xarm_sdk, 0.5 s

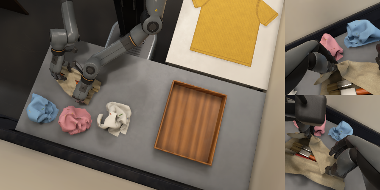R 524 -150 70, 8 16 -98, 97 -26 3, 34, tips 17 21 124, 26 72 125, 6 72 124, -15 72 121. L 618 -55 50, 18 -30 -94, -98 -1 -18, 0, tips 16 -40 125, 24 -54 126, 6 -52 127, -13 -47 121. Base. Camera 728 348 1165, -19 -6 -98, -30 95 0
right.set_servo_cartesian([523.9, -150.1, 70.3, 178.2, -10.2, 75.5])
right.set_gripper_position(304)
right.move_thumb(17.0, 21.1, 123.5)
right.move_index(25.8, 72.0, 125.0)
right.move_middle(5.6, 71.8, 124.5)
right.move_ring(-14.8, 72.1, 121.2)
left.set_servo_cartesian([618.4, -55.2, 50.1, -169.0, -17.4, -92.5])
left.set_gripper_position(0)
left.move_thumb(16.5, -40.4, 124.8)
left.move_index(24.1, -54.3, 125.8)
left.move_middle(5.6, -51.9, 126.6)
left.move_ring(-12.6, -47.3, 120.7)
base.move(0.0, 0.0, 0.0)

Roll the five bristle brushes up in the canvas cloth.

right.set_servo_cartesian([489.1, -150.0, 69.6, 178.3, -10.2, 75.5])
right.set_gripper_position(300)
right.move_thumb(17.1, 21.2, 123.5)
right.move_index(25.8, 71.9, 125.1)
right.move_ring(-15.2, 72.0, 121.3)
left.set_servo_cartesian([583.7, -56.1, 48.9, -169.1, -17.4, -92.6])
left.move_thumb(18.9, -61.0, 117.2)
left.move_index(23.0, -41.7, 120.7)
left.move_middle(5.6, -43.2, 122.2)
left.move_ring(-12.6, -48.1, 120.9)
base.move(33.5, 0.0, 0.0)
